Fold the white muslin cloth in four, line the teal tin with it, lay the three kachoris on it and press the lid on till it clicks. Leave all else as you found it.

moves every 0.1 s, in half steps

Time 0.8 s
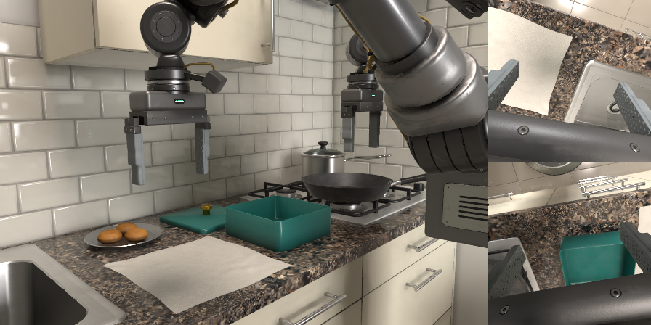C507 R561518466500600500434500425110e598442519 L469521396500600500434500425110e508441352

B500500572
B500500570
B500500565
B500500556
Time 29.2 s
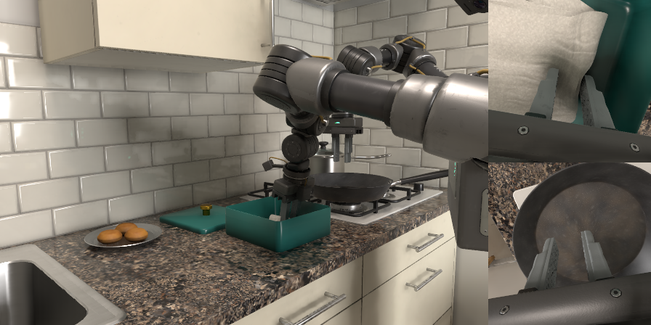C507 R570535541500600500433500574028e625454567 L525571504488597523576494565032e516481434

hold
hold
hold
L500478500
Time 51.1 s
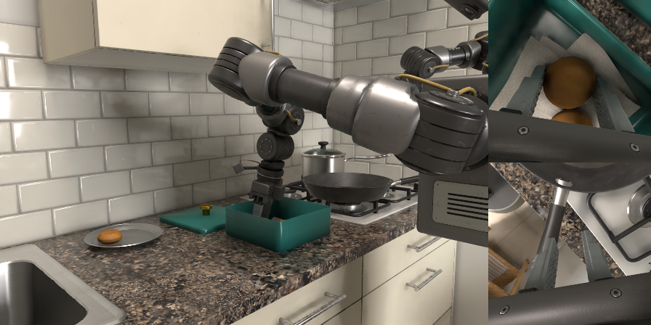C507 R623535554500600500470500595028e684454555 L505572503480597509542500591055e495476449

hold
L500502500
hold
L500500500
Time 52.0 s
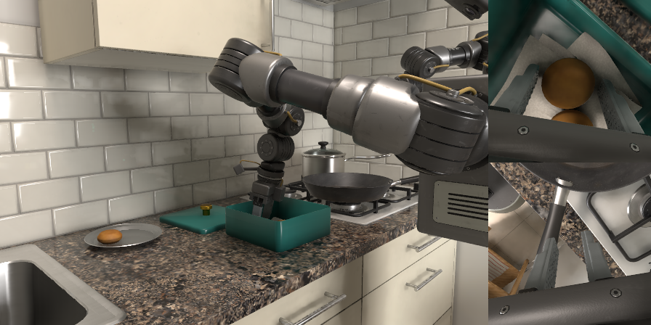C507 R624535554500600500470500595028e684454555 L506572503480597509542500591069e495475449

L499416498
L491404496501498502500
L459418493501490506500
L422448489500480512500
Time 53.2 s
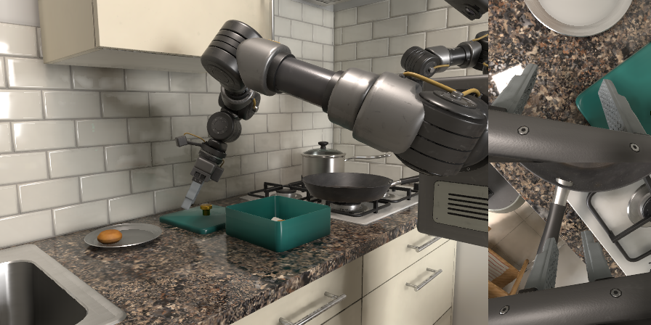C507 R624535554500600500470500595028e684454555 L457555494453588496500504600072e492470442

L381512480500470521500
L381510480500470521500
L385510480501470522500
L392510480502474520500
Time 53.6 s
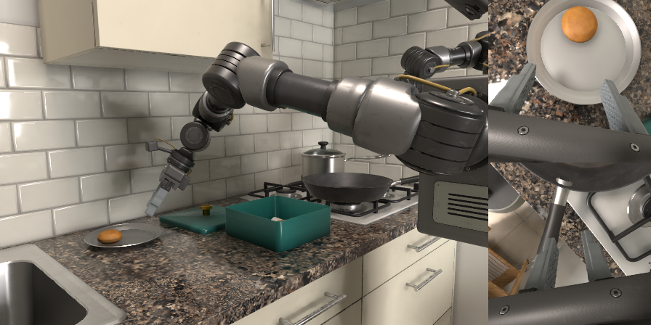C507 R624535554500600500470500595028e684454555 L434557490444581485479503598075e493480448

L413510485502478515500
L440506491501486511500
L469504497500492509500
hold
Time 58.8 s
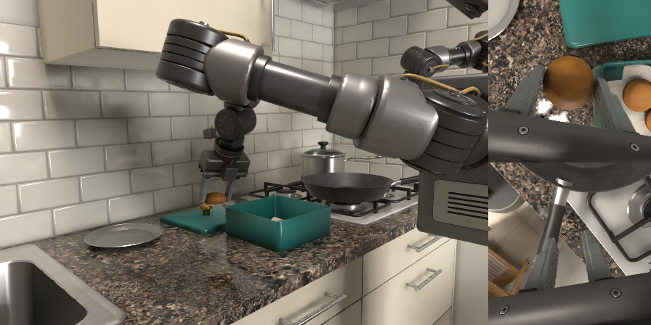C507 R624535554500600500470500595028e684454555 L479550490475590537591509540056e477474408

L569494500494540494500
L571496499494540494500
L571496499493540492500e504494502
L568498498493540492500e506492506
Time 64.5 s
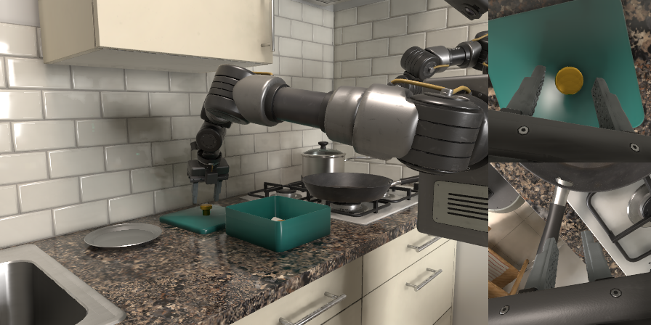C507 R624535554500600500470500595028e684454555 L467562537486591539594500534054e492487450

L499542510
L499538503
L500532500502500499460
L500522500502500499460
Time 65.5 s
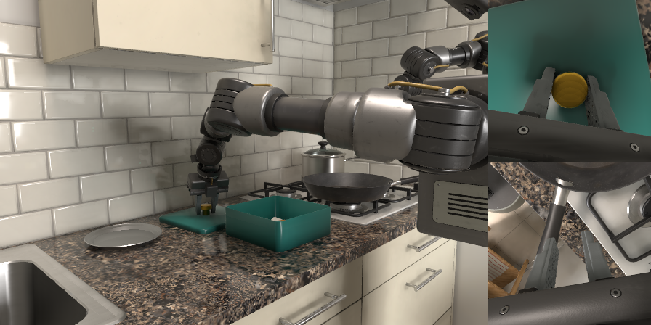C507 R624535554500600500470500595028e684454555 L467571538486591540594500534034e492494452

hold
hold
hold
L502498499
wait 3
L499472498
L501446497
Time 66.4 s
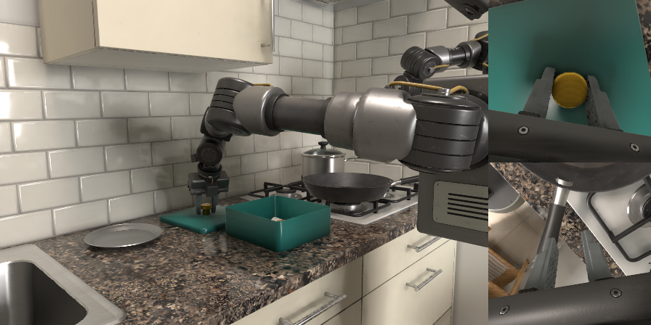C507 R624535554500600500470500595028e684454555 L467569538486591540594500534034e492493451

L509418492
L522408483500502500500
L541410467500504500500
L560426452500506500500
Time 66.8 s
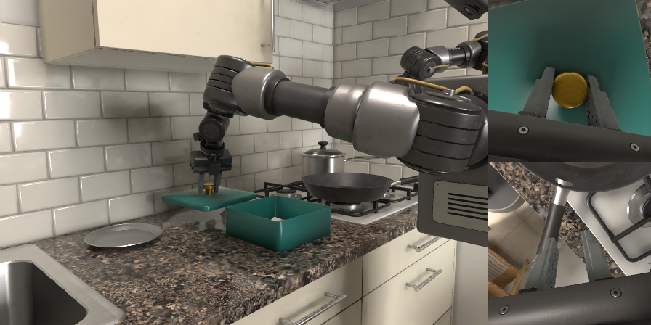C507 R624535554500600500470500595028e684454555 L471552535486590540595500533034e491482446

L577458438500506500500
L590482428500506500500e472470438
L595498423499506498500e476480445
L596500425499506498500e482482453
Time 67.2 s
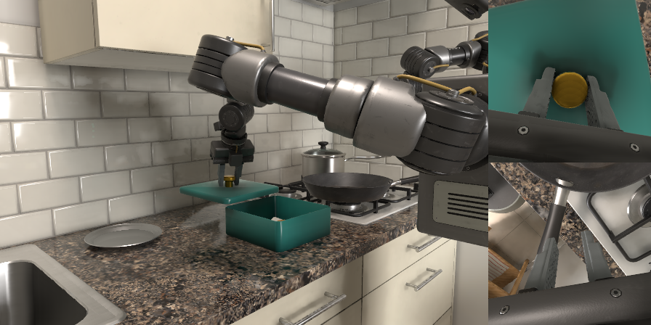C507 R623535554500600500470500595028e684454555 L488547522487590541596500529034e486475434

L596502425499506498500
L596500425497506499500
L594502426497506499500
L588502432499506498500
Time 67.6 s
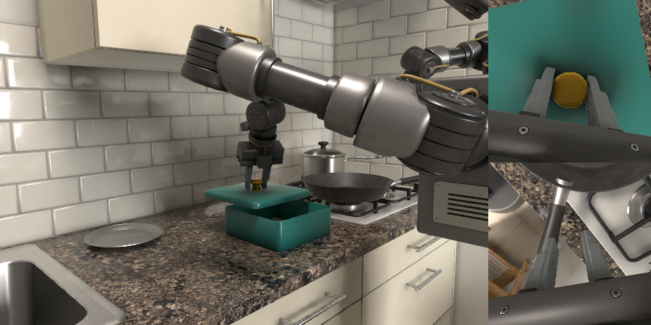C507 R624535554500600500470500595028e684454555 L506547507489590541597500525034e484472428

L570502444499504498500
L549502461
L528502480
hold
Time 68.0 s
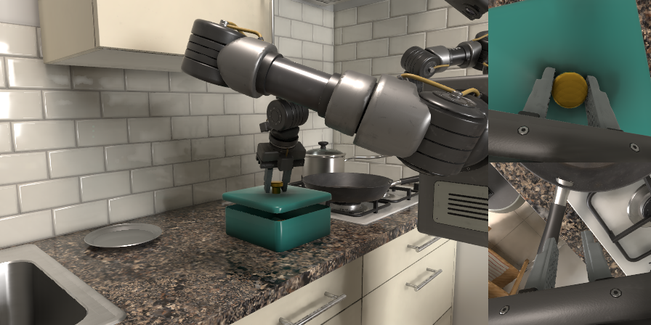C507 R624535554500600500470500595028e684454555 L517547499490591541597500524034e484470427

hold
hold
hold
hold
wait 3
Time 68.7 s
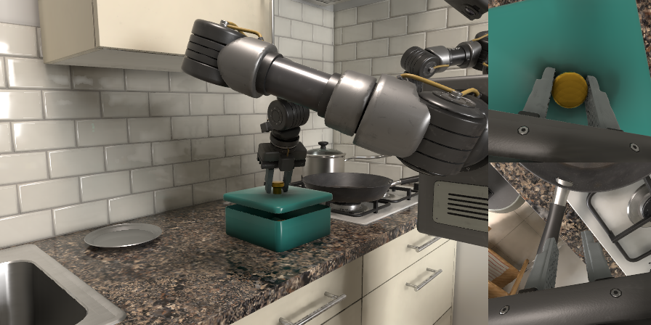C507 R624535554500600500470500595028e684454555 L517547499490591541597500524034e484470427

L500510500e501500502
L500518500500502500500
L500524500
L500526500
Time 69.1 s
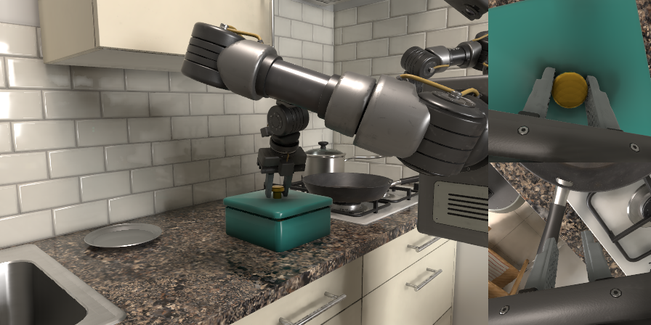C507 R624535554500600500470500595028e684454555 L517551499491591541597500523034e484472428

L500526500
L502522499
L502514499
hold
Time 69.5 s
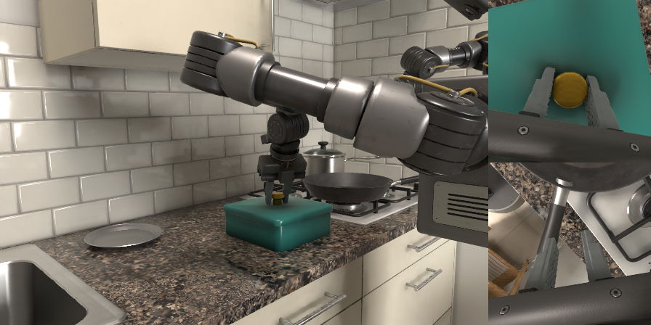C507 R624535554500600500470500595028e684454555 L517555499490591541597500523034e483475429

hold
hold
L498506501
L498512501
L499518503
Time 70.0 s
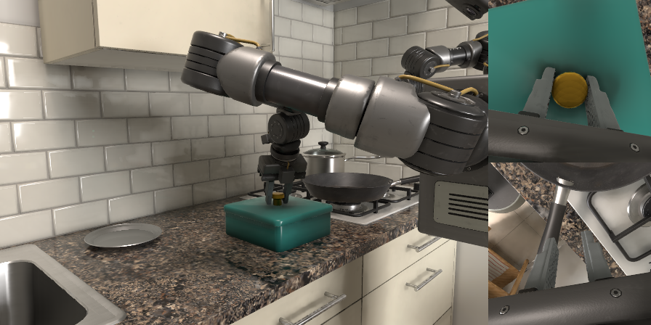C507 R624535553500600500470500595028e684454555 L517555499490591541597500523034e483475429

L498524504
L498528505
L497534506
L497536506
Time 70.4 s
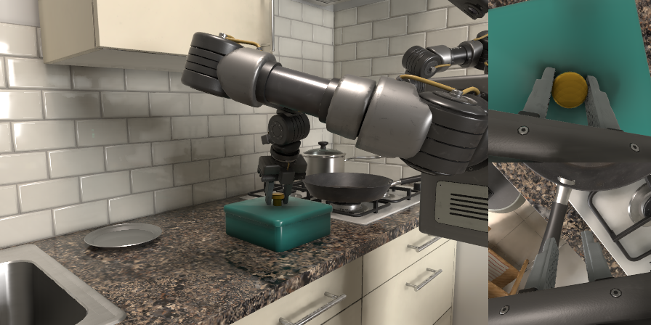C507 R624534553500600500470500595028e684454555 L517555499490590542597500523034e483476429

L497538506
hold
hold
L498528504
L498516501
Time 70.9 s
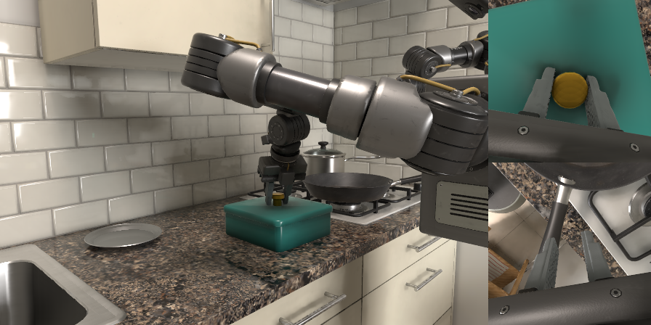C507 R624535553500600500470500595028e684454555 L517555499490590543597500523034e483476429

L500506500
L499496498
L499492498
L500488500
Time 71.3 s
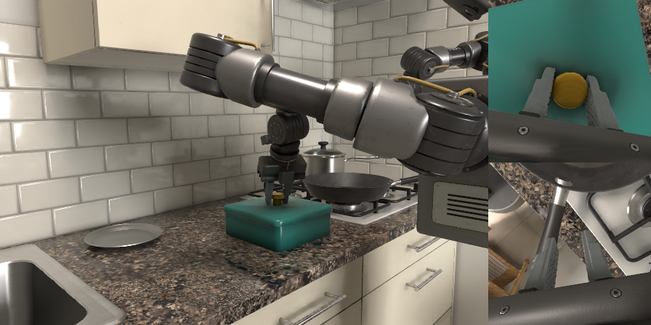C507 R624535554500600500470500595028e684454555 L517555499491591541597500523034e483476429

L502486499
L502484499
hold
hold
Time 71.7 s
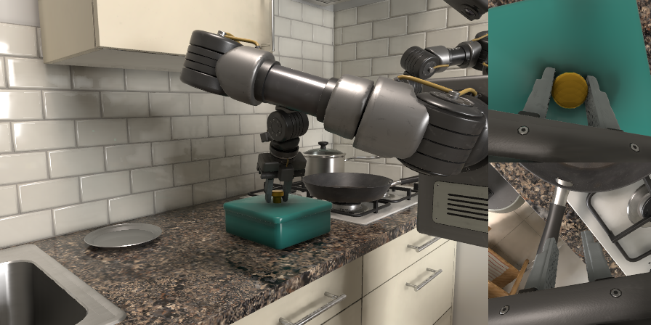C507 R624535554500600500470500595028e684454555 L517553499491591541597500523034e483474428

hold
L502504499
L502510499
L502510499
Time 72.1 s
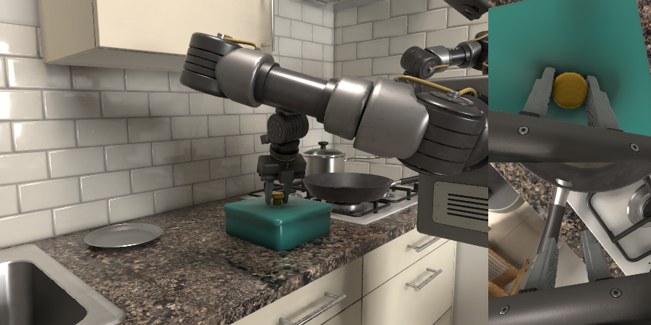C507 R623535554500600500470500595028e684454555 L517555499491591541597500523034e483475429

L502504499500500500531
hold
L501502497500500500500
L499502498
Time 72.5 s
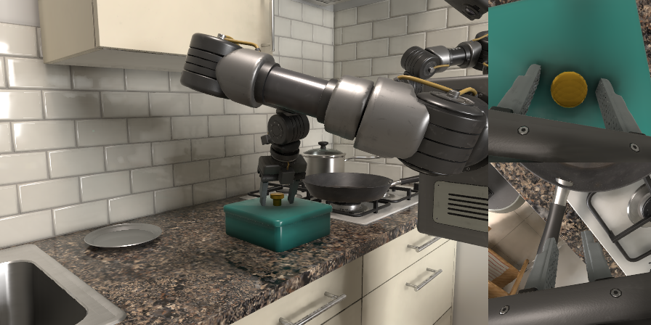C507 R624535554500600500470500595028e684454555 L517555499490591541597500523065e483476429

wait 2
L500498500
L501482497
L502460492e508462486
L509442483e511448478
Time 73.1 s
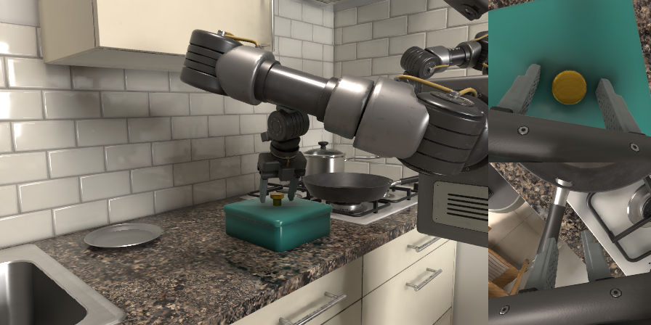C507 R623535554500600500470500595028e684454555 L517552499490591541597500523065e484473428

L517432474e513444474
L531434457e514448472
L542438444
L548446438
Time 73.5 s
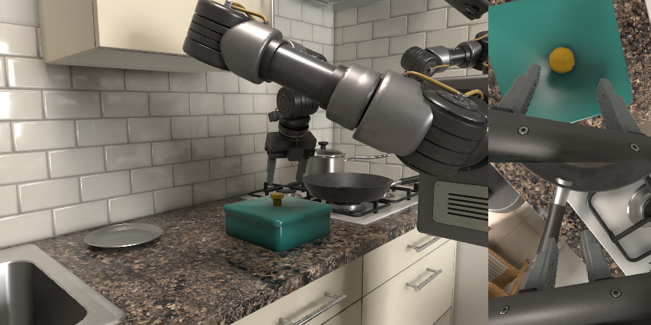C507 R624535554500600500470500595028e684454555 L523539491490591541597500523065e486462422

L547452441
L537462452
L527474466
L513486483
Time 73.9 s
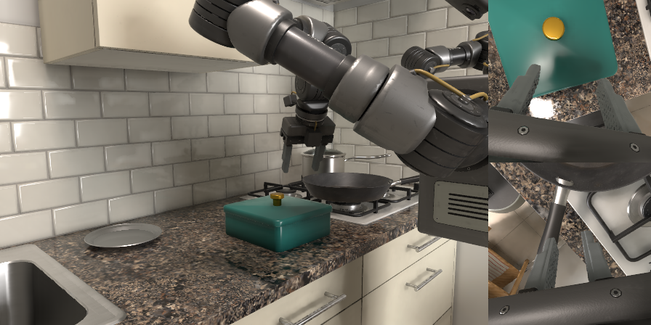C507 R624535554500600500470500595028e684454555 L530531481490590542597500523065e490453417

hold
hold
L500502500
hold
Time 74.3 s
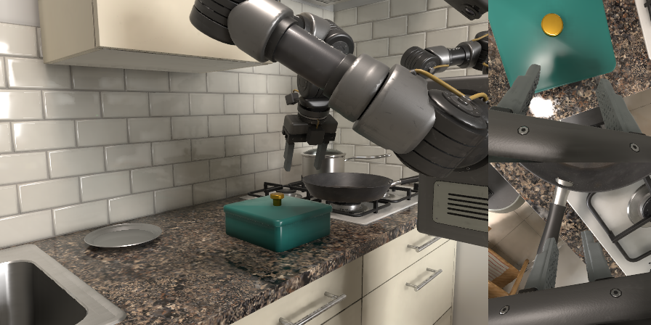C507 R624535554500600500470500595028e684454555 L531530481490591541597500523065e490453417

hold
hold
hold
hold
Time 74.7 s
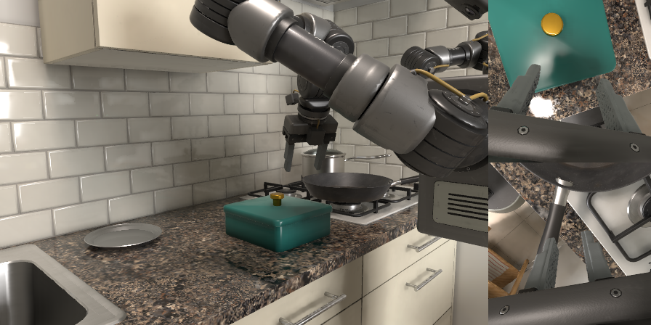C507 R624535554500600500470500595028e684454555 L531530481490591541597500523065e490453417

hold
hold
hold
hold
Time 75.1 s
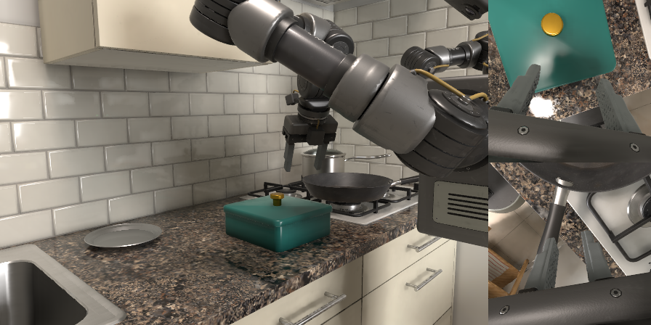C507 R624535554500600500470500595028e684454555 L531530481490591541597500523065e490453417

done
